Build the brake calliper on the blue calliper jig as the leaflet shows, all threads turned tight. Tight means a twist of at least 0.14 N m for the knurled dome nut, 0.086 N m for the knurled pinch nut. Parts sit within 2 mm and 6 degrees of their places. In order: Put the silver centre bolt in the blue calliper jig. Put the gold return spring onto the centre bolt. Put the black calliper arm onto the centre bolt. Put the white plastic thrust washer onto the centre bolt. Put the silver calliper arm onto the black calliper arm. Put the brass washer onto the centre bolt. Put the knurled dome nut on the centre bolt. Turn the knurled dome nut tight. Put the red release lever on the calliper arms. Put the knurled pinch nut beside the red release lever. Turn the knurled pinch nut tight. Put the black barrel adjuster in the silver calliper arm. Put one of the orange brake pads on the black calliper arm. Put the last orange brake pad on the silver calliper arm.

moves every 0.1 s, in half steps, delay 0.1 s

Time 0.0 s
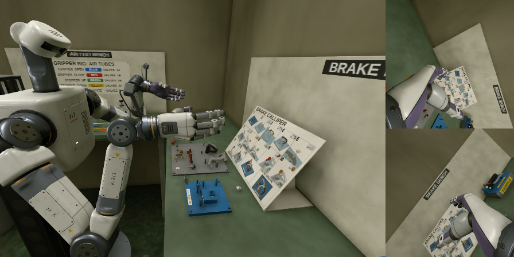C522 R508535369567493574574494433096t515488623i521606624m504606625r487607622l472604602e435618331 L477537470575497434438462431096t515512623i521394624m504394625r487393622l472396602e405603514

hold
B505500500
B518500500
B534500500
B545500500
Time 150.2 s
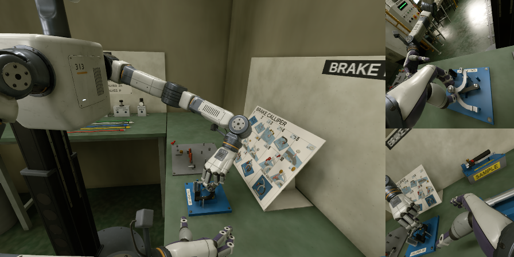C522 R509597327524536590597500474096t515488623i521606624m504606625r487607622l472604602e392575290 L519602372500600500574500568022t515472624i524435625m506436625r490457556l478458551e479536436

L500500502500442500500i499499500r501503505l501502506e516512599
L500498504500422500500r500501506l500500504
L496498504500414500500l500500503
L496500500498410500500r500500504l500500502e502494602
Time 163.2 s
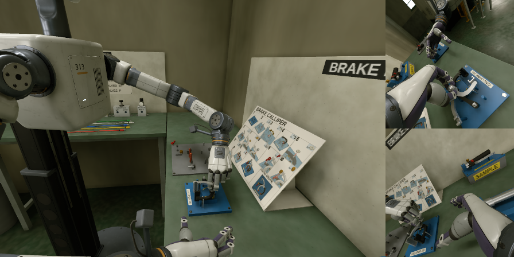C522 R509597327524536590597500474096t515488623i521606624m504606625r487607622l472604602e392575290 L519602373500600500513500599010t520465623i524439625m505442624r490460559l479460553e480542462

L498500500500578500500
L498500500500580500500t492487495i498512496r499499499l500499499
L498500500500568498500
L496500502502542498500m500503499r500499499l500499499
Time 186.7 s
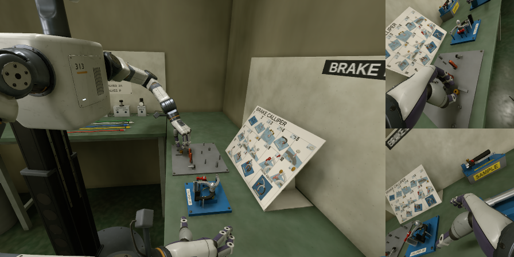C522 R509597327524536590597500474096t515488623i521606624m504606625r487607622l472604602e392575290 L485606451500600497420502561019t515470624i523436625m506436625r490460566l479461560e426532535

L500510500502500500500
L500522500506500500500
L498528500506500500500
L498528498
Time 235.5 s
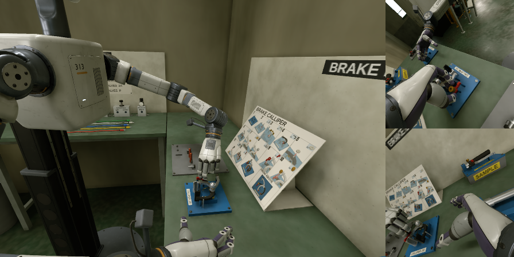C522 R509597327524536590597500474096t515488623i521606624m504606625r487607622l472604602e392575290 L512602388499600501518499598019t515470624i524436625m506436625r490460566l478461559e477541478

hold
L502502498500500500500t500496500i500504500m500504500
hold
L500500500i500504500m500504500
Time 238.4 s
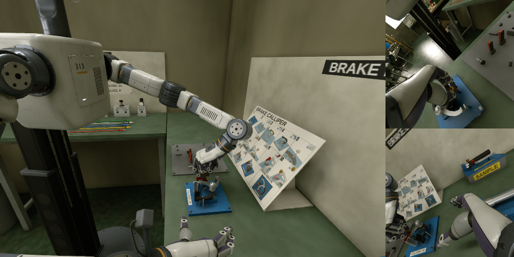C522 R509597327524536590597500474096t515488623i521606624m504606625r487607622l472604602e392575290 L513602387499600500600501493006t520464624i524441625m505444624r489458556l478458551e478534429

Lt500502500i500497500m500497500
Lt499504500i500496500m500495500
Lm500497500
hold
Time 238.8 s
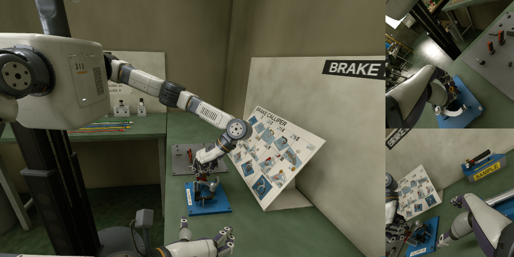C522 R509597327524536590597500474096t515488623i521606624m504606625r487607622l472604602e392575290 L512602387499600500600501493013t520467624i525438625m505440624r489458556l478458551e478534430

Lt498501500i500499500m500498500r500501504l501502502
Lt497502501i499499500m501497501l501503503
L500500500500474500500r501503504l500502505e510500535
L500500500500436498500t497502500r500501505
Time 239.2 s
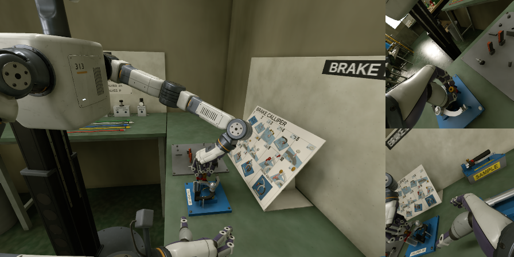C522 R509597327524536590597500474096t515488623i521606624m504606625r487607622l472604602e392575290 L512602387499600500600501494018t517469624i524436626m506437625r490459560l479461554e478534430

L502502504500406498500l500500502
L500500504498394500500m500499500r500499503l501500502e514528639
L500498504498390500500r500500502
L498498502498392500500r500500502l501500502
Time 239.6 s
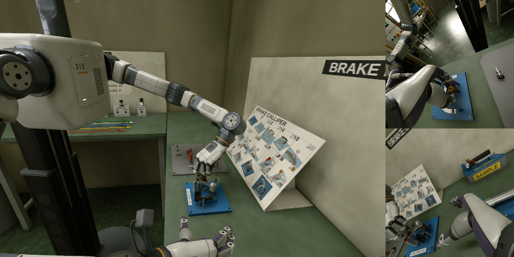C522 R509597327524536590597500474096t515488623i521606624m504606625r487607622l472604602e392575290 L513602387500600501584499554020t515471624i524436626m506436625r490460564l479461557e481538450

L498498500498392500500r500500502l500500502
L498500500498392500500e479506611
L498498500498418502500
L496498500496458502500
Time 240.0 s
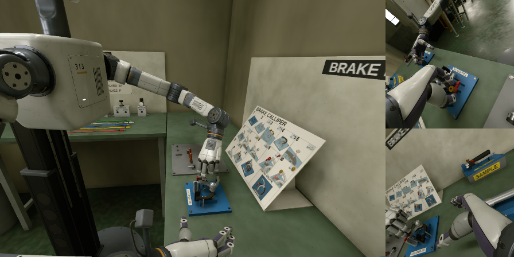C522 R509597327524536590597500474096t515488623i521606624m504606625r487607622l472604602e392575290 L512602387500600501528499596020t515471624i524436626m506436625r490460566l478461559e478541474

L498498498498488500500
Li500502500m500501500
Lt500496500i500506500m500505500
hold
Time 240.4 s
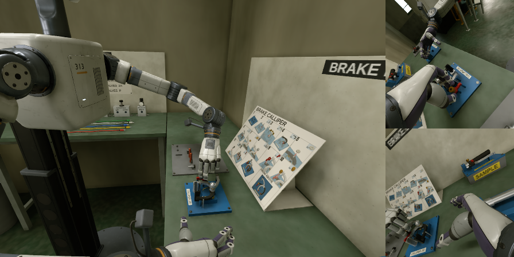C522 R509597327524536590597500474096t515488623i521606624m504606625r487607622l472604602e392575290 L512602387499600500518500598019t515471624i524437626m506436625r490460566l478461559e477541479

L500500500t500496500i500506500m500505500
Lt500496500i500502500
Lm500500499
Lt500497499i499504499m500503499
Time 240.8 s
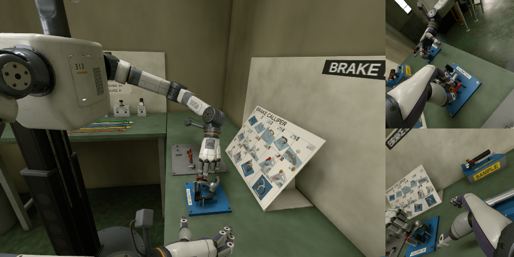C522 R509597327524536590597500474096t515488623i521606624m504606625r487607622l472604602e392575290 L512601387499600500518500598011t515467624i524441626m506440626r490460566l478461559e477541478

Lt501490496i499508497m500506497r500500498l501499498
Lt501483494i498511496m500510496r500500497
L502502500500516500500t502482494i498511496l501500497
L502500500500542500500t502482494m499510496r500500497l500500498
L502500500500562500500r500500497l500500498
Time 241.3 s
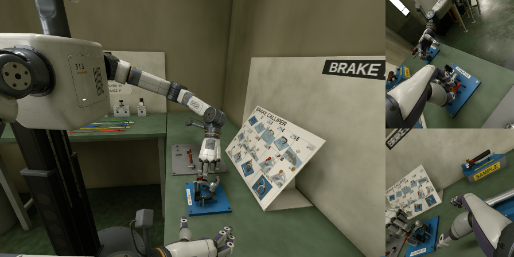C522 R509597327524536590597500474096t515488623i521606624m504606625r487607622l472604602e392575290 L512602387500600500525500597007t516465624i524443625m507441625r490460563l479461557e478541478

L500500500500570500500t501484494r500500497l500500498
L500500500500572500500t499484494i497511496m500508496r500500497l501499498
L500500500500570500500
L500500500500570500500t496484494r500499497l500499498e511478416
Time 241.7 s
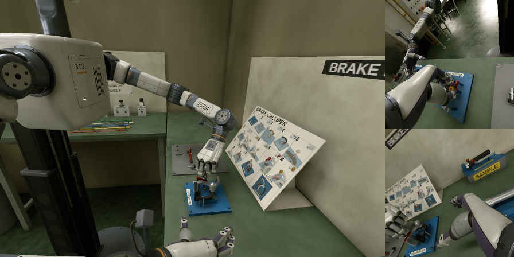C522 R509597327524536590597500474096t515488623i521606624m504606625r487607622l472604602e392575290 L512602387500600500562500578006t519464624i524442626m505444625r490460560l479460554e480541465

L500500500500572500500
L500500500500572500500
L500500500500572500500t494484494i498513495m501505498r500499498l500499498
L500500500502572500500
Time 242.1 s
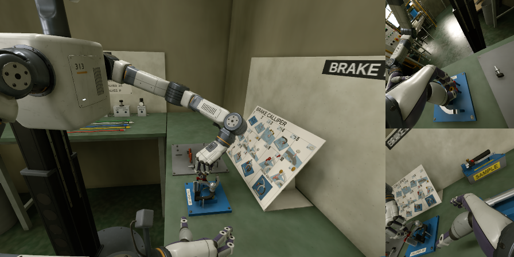C522 R509597327524536590597500474096t515488623i521606624m504606625r487607622l472604602e392575290 L513602387499600499594501535005t521464624i524442626m505445624r490459558l479459552e481537448

L500500500502572500500t491484494
L500500502500554500500r499499499
L500498502500528500500t488484494m500502499
hold
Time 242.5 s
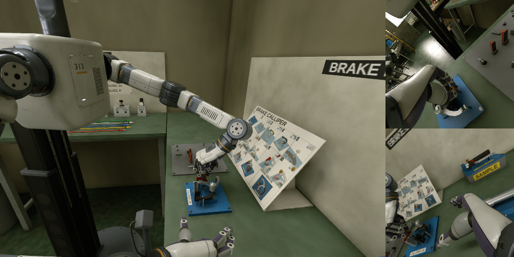C522 R509597327524536590597500474096t515488623i521606624m504606625r487607622l472604602e392575290 L512602386499600500600501494004t524463623i525442626m506447624r490458556l478458551e478534431

Lt486485494r500499500
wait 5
Lt492489496i497511496
Lt495496499i499504499m500501500
Lt500501500i500499500m500499500
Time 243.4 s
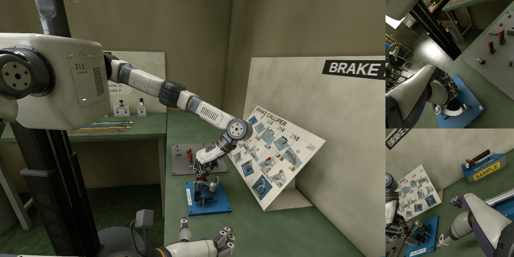C522 R509597327524536590597500474096t515488623i521606624m504606625r487607622l472604602e392575290 L513602386499600500600501493003t523462623i525442626m505446624r490457556l478458551e478534429

L500500500t499503500i500497500m500497500
L500500500t499505500i500495500m500495500
Lt495508500i500493499m501491500r500500503l500501501
Lt493508500i499496499m501490500r500501504l501502505
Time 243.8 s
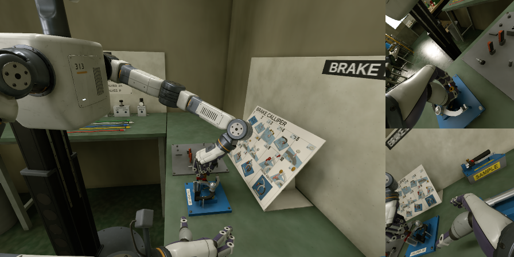C522 R509597327524536590597500474096t515488623i521606624m504606625r487607622l472604602e392575290 L513602387499600500600501493010t524466624i525439626m505443624r490457556l478458551e478534429

Lt493503501m501494501r500504505l500502504
Lm501499501r500502505
L500490500r500500504l501502503
L500478502i500501500r500499503
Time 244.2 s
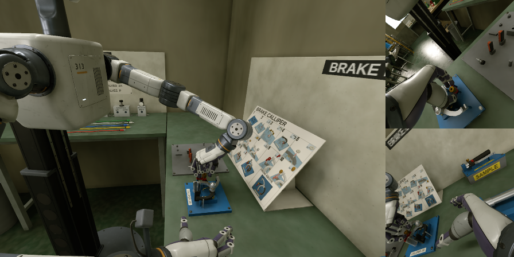C522 R509597327524536590597500474096t515488623i521606624m504606625r487607622l472604602e392575290 L513602387499600500600501493022t516472624i524435625m506434625r490460561l478460555e478534429

L500466502r500500502l501501503
L500460502t499500500r500500502
L498472500r500500502
L500488500l500499501
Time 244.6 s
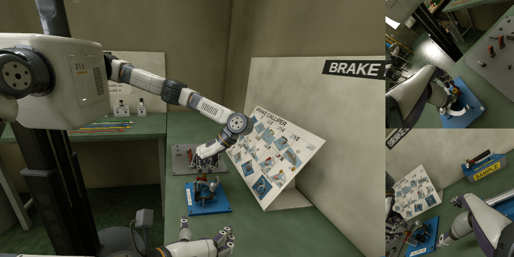C522 R509597327524536590597500474096t515488623i521606624m504606625r487607622l472604602e392575290 L512596387499600500600501493021t516471625i524435625m506435625r490459565l479462558e480532433

L500500500500500500500
L500500498r500501500l500499501
hold
Lt500501500i500498501
Lt500509501i499489502m499505496
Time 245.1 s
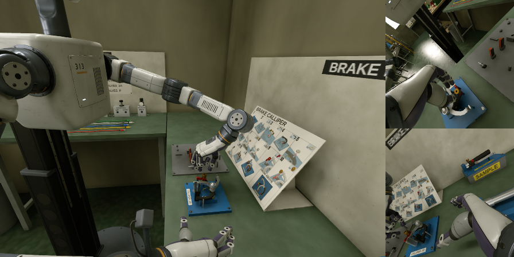C522 R509597327524536590597500474096t515488623i521606624m504606625r487607622l472604602e392575290 L512594387499600500600501493021t515471625i524435625m506435625r490460566l479461559e480531434

Lt500523502i498475502m499518478
Lt500533500i496468500m499519463
Lt500532497i493471496m502511460
Lm501504472
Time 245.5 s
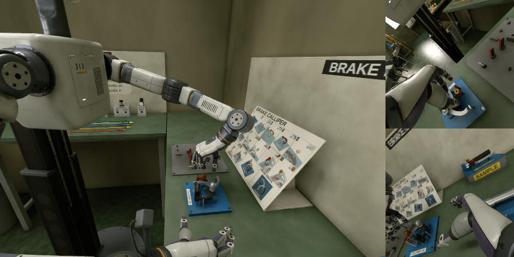C522 R509597327524536590597500474096t515488623i521606624m504606625r487607622l472604602e392575290 L512594387499600500600501493045t515492627i522411628m505453603r490460566l479461560e480531434

Li496493497m500500487
Lm500501495
hold
L500494502500496498500t500490501i499510500m500501499
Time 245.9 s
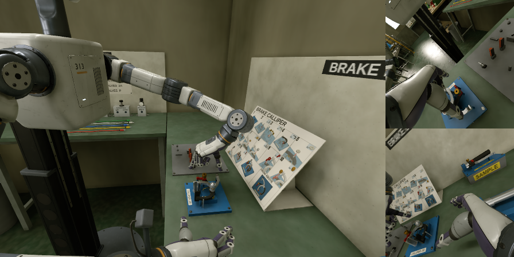C522 R509597327524536590597500474096t515488623i521606624m504606625r487607622l472604602e392575290 L512594387499600500600501493070t515512623i516399625m506456575r490460566l479461560e480531434

L500478502500488496500t500489501i499511500
L498470506502476492500t500486501i500510500e519480555
L495476512503462490500t500488500i500510500e519480577
L491488517503448488500t500488500i500512500e516490595
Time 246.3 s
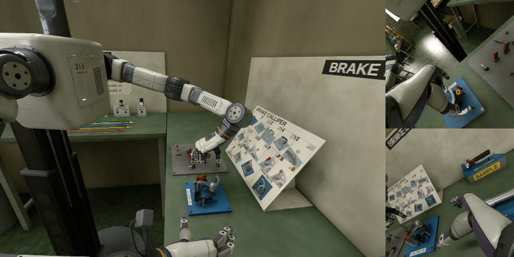C522 R509597327524536590597500474096t515488623i521606624m504606625r487607622l472604602e392575290 L512590387503600502600497504050t515499624i515410625m506457575r490460566l479461560e482530440

L489494521503438484500t500488500i500511500e510504605
L487498521505432482500t500488500i500509500e500512604
L487502523505430482500
L489504521503430482500t500499500i500505500m500500499
